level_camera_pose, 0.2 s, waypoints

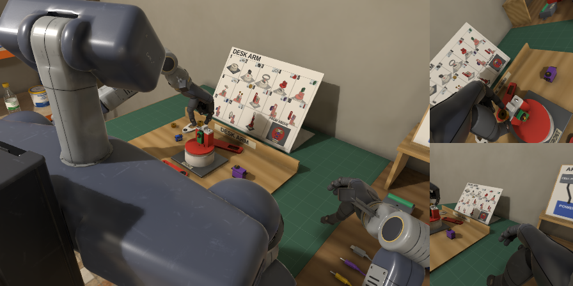R 279 507 536, -35 80 49, 44 -33 84, 68, tips 15 5 124, 24 89 125, 6 88 125, -10 40 66, -22 39 59. L -31 512 912, -3 100 0, -92 -3 -39, 14, tips 15 -26 124, 15 -66 126, 7 -44 74, -10 -40 66, -22 -39 60. Base. Camera 657, 2 55 84, 100 -3 0
R570627384465580549544467584068t500500500i500500500m500500500r500500500l500500500 L492628478497600500408497461014t500500500i500500500m500500500r500500500l500500500 B500500500

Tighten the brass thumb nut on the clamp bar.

Rl500500499 L492628478498600500433499426011t500498500i500501500r499500500
